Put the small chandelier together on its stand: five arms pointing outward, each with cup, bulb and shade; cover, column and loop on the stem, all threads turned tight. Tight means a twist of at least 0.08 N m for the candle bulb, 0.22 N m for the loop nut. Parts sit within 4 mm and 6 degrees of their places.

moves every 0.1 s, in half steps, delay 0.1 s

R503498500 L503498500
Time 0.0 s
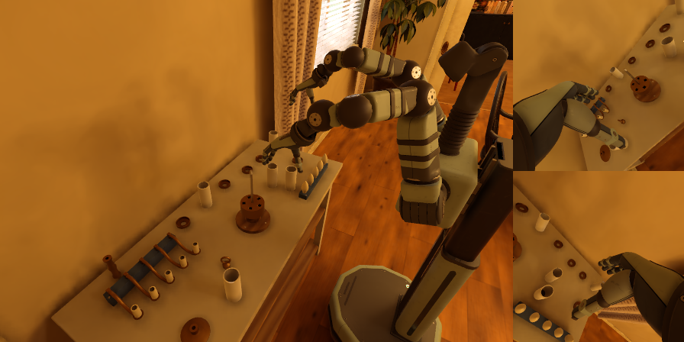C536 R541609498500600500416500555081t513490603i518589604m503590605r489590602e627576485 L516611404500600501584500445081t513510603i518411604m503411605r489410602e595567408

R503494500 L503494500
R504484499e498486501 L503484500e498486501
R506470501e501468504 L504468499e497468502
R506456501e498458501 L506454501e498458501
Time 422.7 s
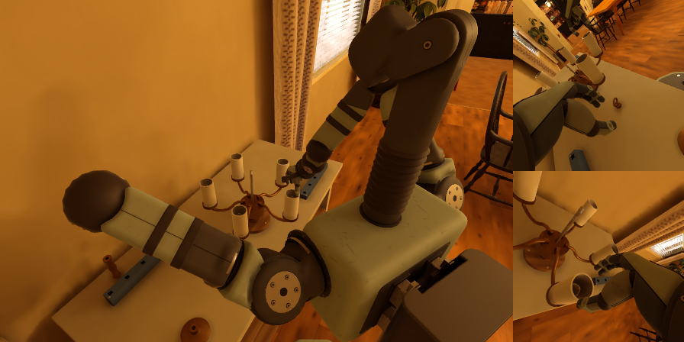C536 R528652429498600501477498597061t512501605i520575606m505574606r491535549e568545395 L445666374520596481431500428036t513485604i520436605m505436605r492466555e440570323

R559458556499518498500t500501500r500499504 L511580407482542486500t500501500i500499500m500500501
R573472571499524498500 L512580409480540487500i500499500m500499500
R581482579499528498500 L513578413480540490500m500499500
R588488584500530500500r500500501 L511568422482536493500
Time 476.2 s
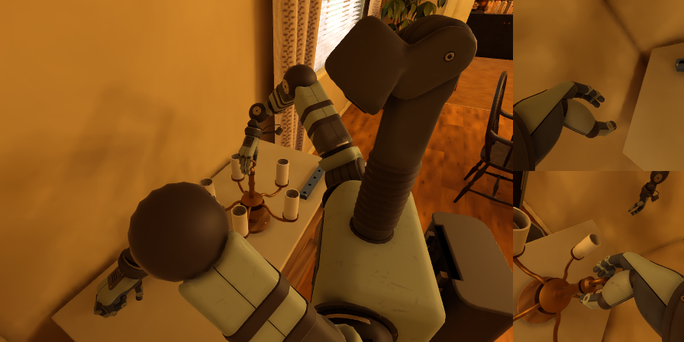C536 R490647449501600500463500407045t512511604i520567605m506568605r491534555e528562430 L427639322499600500587500549038t513486604i520436605m505435605r492466555e481551292

R503498498501392502500
R504500495502392499500e462538506
R503504498502394499500e444516479
R502506496500400500500e428502454
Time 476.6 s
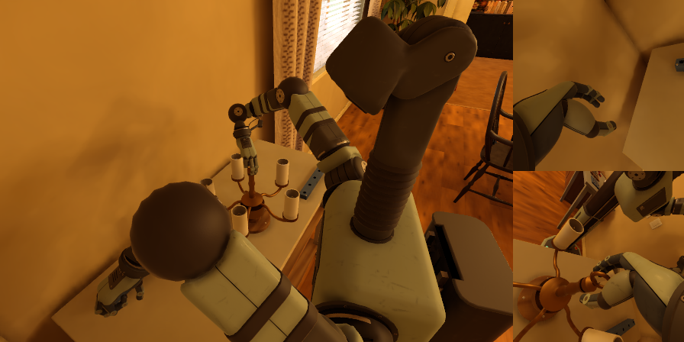C536 R490647450500600501541501409045t512511604i520567605m506568605r491534555e524572435 L427639322499600500587501549038t513486604i520436605m505435605r492466555e481551292

R502506493500412500500e418496434
R504504495500436500500
R505502496500462500500e458500457
R504500499500484500500
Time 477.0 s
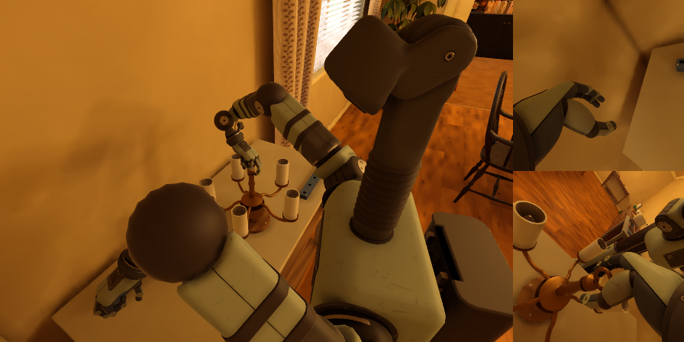C536 R490648449500600500584500445045t512511604i520567605m506568605r491534555e508571423 L427639321499600500587500549038t513486604i520436605m505435605r492466555e481550292

hold
hold
hold
hold
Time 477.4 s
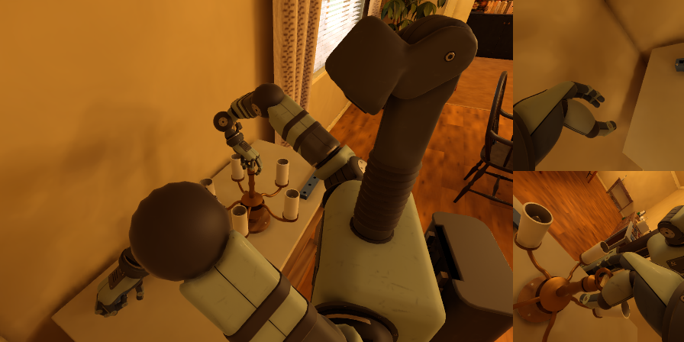C536 R490649450500600500586500449045t512511604i520567605m506568605r491534555e506571420 L428639322499600500587501549038t513486604i520436605m505435605r492466555e481550292

Rt500502500i500499500m500498500
R503500498t500505500i500495500m500495500
Rt500508500i500492500m500492500
Rt500511500i500490500m500490500
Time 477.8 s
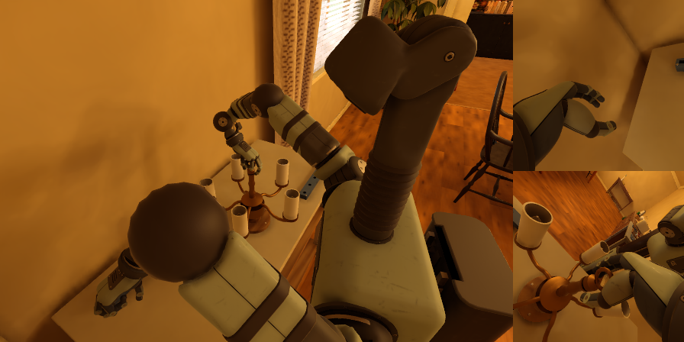C536 R490649450500600500586500449038t512514604i520564605m506564605r491534555e506571420 L427639321499600500587500549038t513486604i520436605m505435605r492466555e481550292

Rt500511500i500490500m500489500
Rt500506500i500495500m500495500
Rt500500499i500499500m500499500
R505498496501508502500t501507498i499497499m500496498r500500499
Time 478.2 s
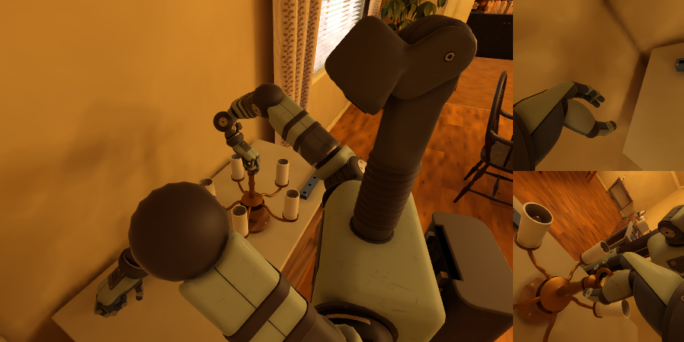C536 R490649450500600500586500448023t512521605i520556606m506556606r491534555e506571420 L427639322499600500587501549038t513486604i520436605m505435605r492466555e481550292

R503500498501546502500t501515496i499493498m499492497r500500497
R503498498500588500500t502520494i499491497m499490496
R505498496500608500500r500500498
R504498495500612500500t502519494i498491497m500489496r500500498
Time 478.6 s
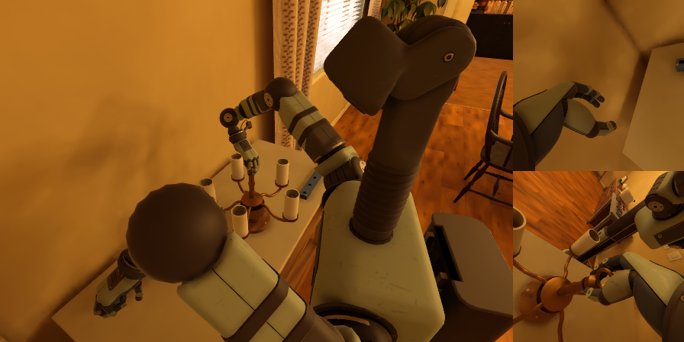C536 R490649450500600501556501417020t512523604i520554605m505556605r491534553e515570428 L427639322499600500587500549038t513486604i520436605m505435605r492466555e481550292

R501498494500614500500r500500498
R502498496500614500500r500500498
R502498496500612500500r500500498e578462501
R500498497500612500500
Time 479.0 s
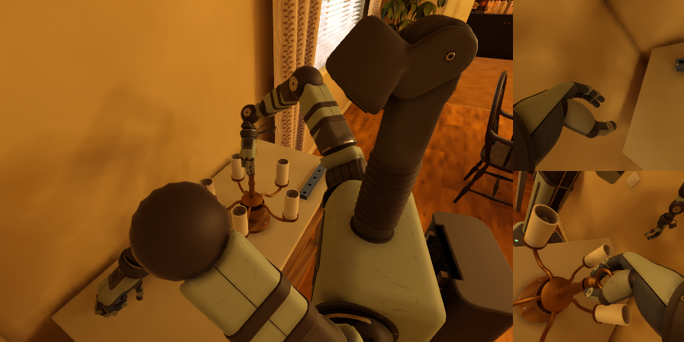C536 R491649450500600501476501403020t512523604i520554605m506556605r491534550e532564434 L427639322499600500587501549038t513486604i520436605m505435605r492466555e481550292

R500498497502612499500t503519494r500501498
R500498497502612499500e522452459
R502498499502612499500e476448441
R502498499502614499500r500501499e435452423
